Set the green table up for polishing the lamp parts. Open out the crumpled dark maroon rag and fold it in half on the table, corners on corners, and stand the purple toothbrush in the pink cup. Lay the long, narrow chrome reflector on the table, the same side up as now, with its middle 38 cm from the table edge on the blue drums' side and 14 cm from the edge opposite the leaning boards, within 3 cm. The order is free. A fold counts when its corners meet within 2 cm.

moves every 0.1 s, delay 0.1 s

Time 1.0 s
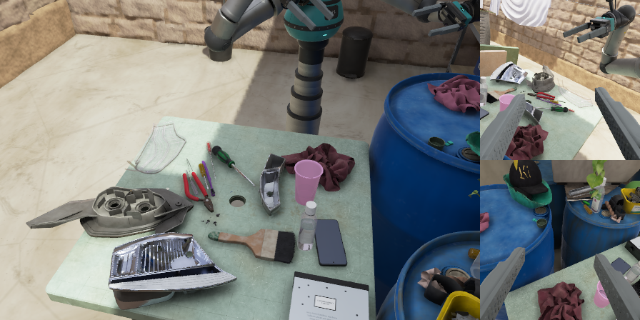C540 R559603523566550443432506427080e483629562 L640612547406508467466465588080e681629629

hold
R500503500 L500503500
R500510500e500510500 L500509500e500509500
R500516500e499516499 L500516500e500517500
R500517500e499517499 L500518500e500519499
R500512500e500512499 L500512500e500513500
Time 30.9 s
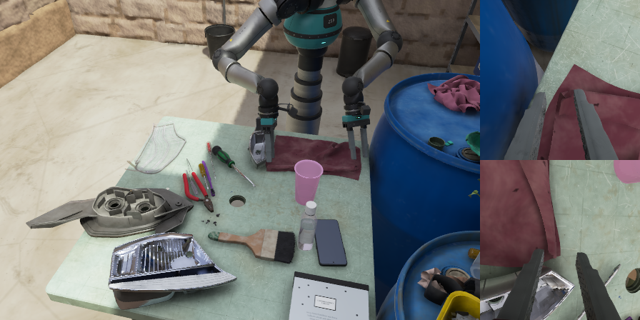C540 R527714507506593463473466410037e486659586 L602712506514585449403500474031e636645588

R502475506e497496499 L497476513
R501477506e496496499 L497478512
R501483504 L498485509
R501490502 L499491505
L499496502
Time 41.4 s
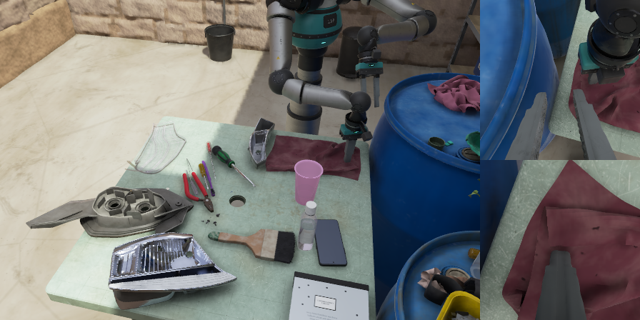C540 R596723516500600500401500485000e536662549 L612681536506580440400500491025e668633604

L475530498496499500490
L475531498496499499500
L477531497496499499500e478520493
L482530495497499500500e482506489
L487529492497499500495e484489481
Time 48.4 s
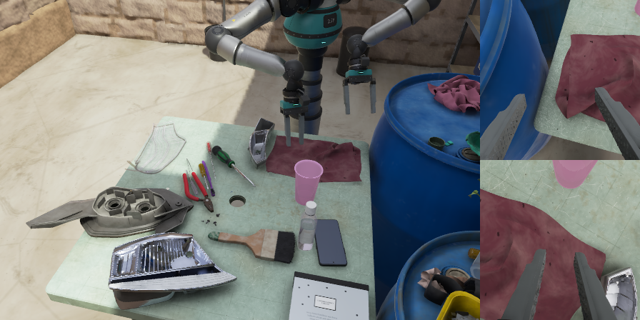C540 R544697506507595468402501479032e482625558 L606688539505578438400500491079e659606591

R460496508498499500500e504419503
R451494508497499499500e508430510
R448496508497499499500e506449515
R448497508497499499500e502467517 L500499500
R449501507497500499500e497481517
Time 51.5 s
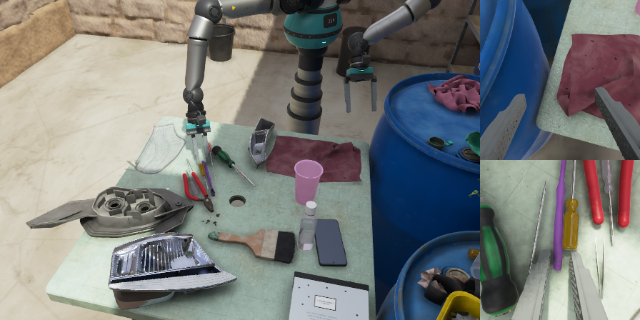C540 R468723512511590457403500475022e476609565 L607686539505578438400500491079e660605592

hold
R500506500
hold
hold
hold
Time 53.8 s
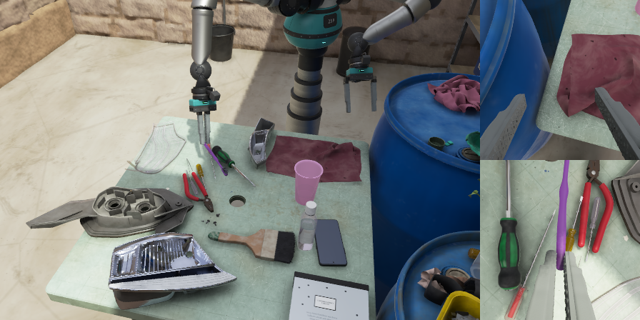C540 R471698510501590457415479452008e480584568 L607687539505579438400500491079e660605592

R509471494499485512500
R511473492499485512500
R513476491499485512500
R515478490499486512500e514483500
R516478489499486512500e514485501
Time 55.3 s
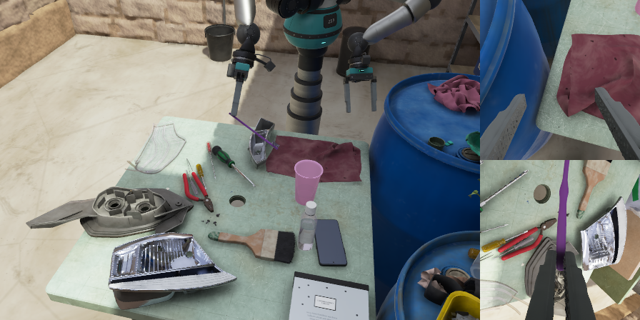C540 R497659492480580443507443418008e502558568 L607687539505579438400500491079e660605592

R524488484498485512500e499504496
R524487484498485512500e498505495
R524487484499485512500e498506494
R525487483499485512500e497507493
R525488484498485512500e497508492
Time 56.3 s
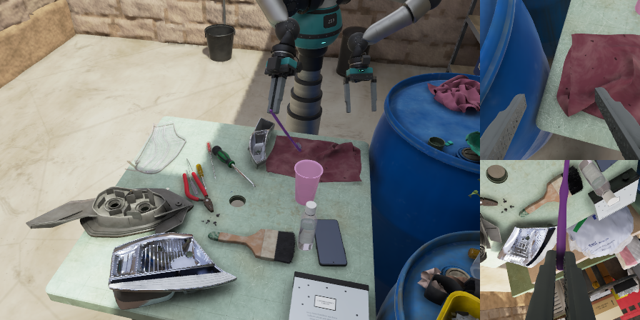C540 R524646475482568429572461443008e501565560 L607687539505579438400500491079e660605592

R526500484498485512500e516503485
R527500484499485512500e513506485
R526500485499485512500e511508485
R525501485498485512500e509510486
R526501485498485512500e512508487
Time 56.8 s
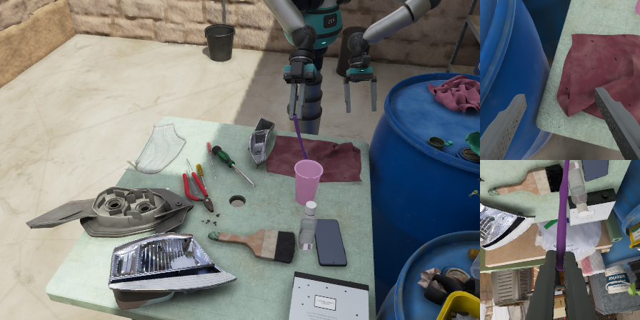C540 R538646466487563423592479467008e507569551 L607686539505579438400500491079e660605592

R524501486499486511500e512507489
R521500487499487510500e509507490
R515500491499491507500e504507493
R509500495499495504500e501506496
R504500498e500503498
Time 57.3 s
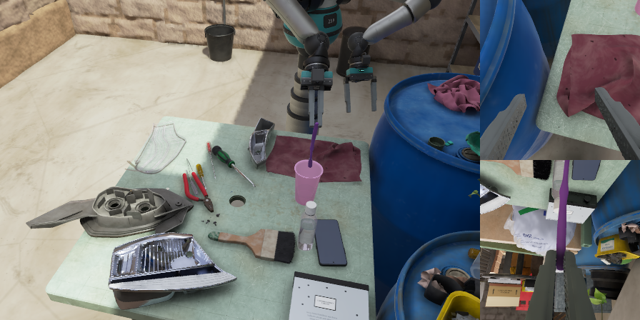C540 R550646458493559419600498490008e513573545 L607686539505579438400500491079e660605592

R501500499500499500500e500501499
hold
hold
R500503501
R500508502
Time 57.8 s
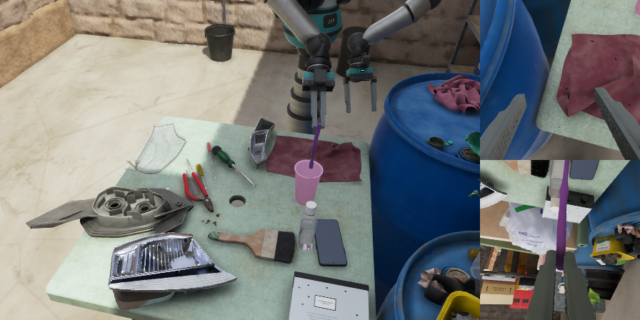C540 R551646458494559419600500493008e513574545 L607687539505579438400500491079e660605592

R500517503
R500524505
R500529506
R500533506
R501535506
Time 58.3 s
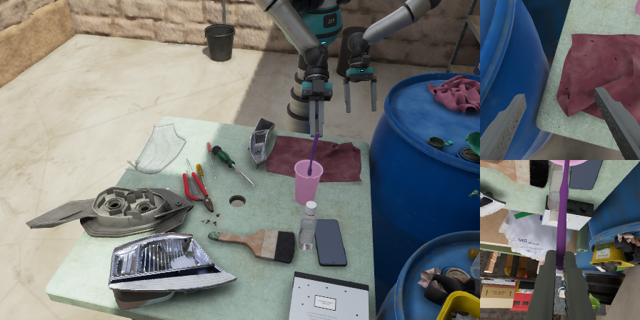C540 R551656460494559419600500493008e513580541 L607687539505579438400500491079e660605592

R501534506501500500500
R500532506
R500528506
R500524505
R500519503
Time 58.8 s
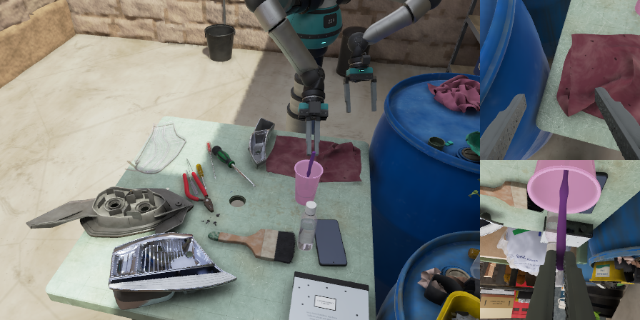C540 R551674463494559419600500493008e516590536 L607687539505579438400500491079e660605592

R500514503
R500511502
R500508502
R500507502501500500524
R500508502
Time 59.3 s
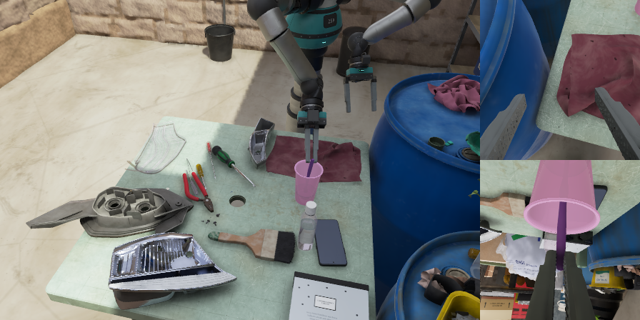C540 R551681464494558419600500493008e517594534 L607686539505579438400500491079e660605592

hold
hold
hold
hold
hold
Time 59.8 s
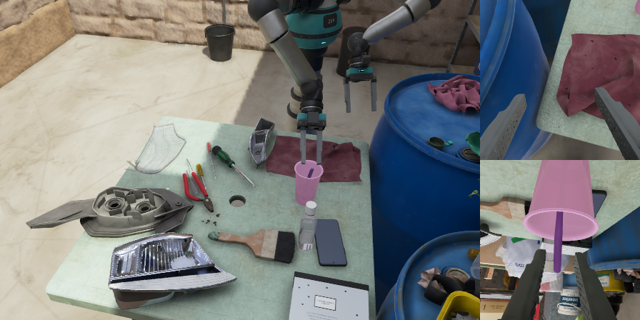C540 R551683464494559419600500493032e518595534 L607687539505579438400500491079e660605592

hold
hold
R500498502
R500496505
R500493510
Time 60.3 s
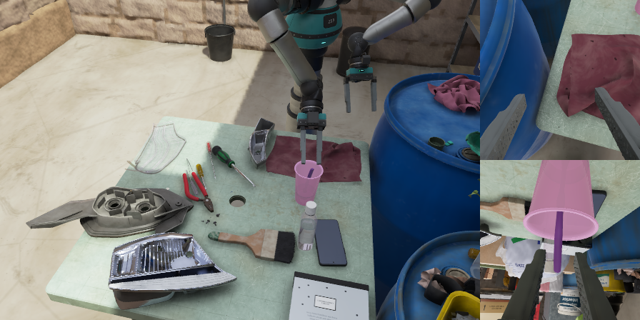C540 R551682465494559420600500493032e517595534 L607687539505579438400500491079e660605592

R501489514500500500516
R501485517
R501480519499500500528
R501476520
R501473520
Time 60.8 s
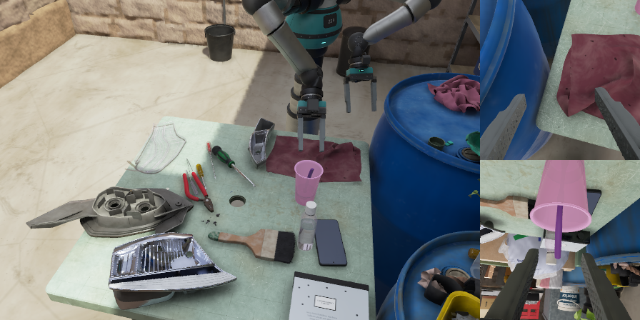C540 R552675473494559419600500493054e513590537 L607687539505579438400500491079e660605592

R501472518
R501475515
R500482510
R501489506
R500495503
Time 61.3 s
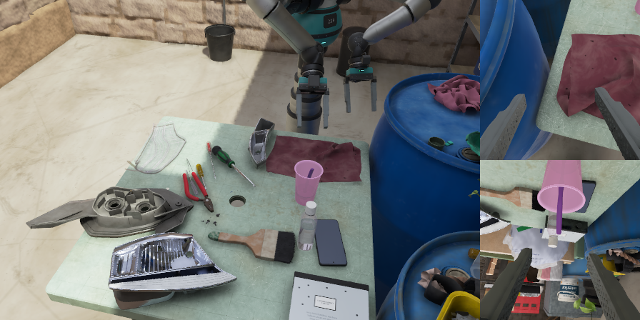C540 R552662482495559419600499493064e507582543 L607687539505579438400500491079e660605592

hold
hold
hold
hold
hold
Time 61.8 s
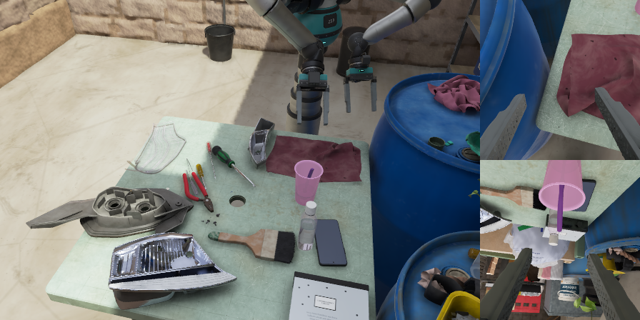C540 R552661483494559419600500493064e507581544 L607687539505579438400500491079e660605592

hold
hold
hold
hold
hold
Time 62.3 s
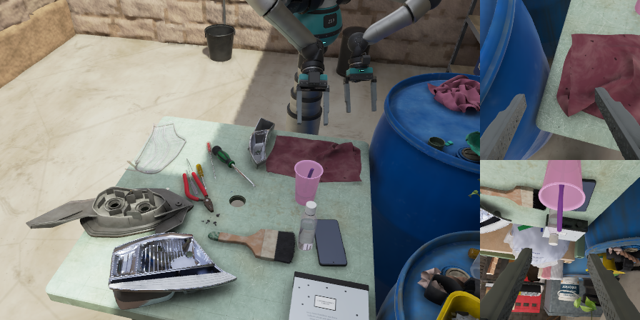C540 R552661483494559419600500493064e507581544 L607687539505579438400500491079e660605592

hold
hold
hold
hold
hold
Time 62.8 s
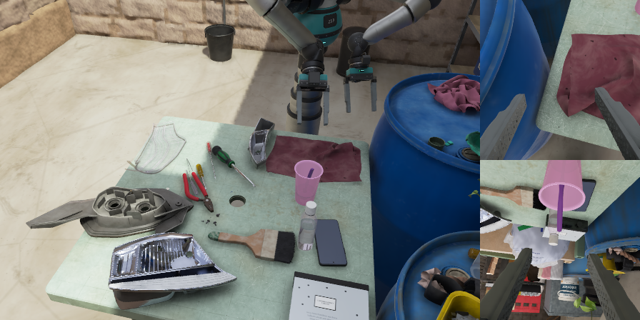C540 R552661483494559419600500493064e507581544 L607687539505579438400500491079e660605592

done
